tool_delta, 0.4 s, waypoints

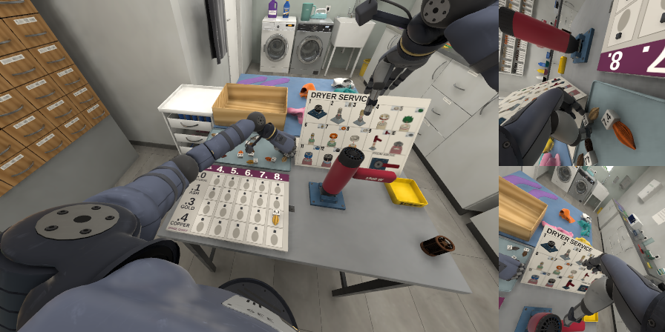R 306 207 407, 0 100 0, 46 0 89, 96, tips 15 -12 123, 21 106 124, 4 106 125, -13 107 122, -28 104 102. L 169 525 531, 36 86 38, -79 6 61, 13, tips 16 -27 124, 15 -65 126, 7 -43 74, -10 -40 66, -21 -39 59. Base. Head 27 49. Camera 548, 0 75 66, 100 0 0

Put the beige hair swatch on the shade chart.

R500500500 L496500492500500500495t500496500i500502499m500499499r500500499l500500500 B500500500 E500500
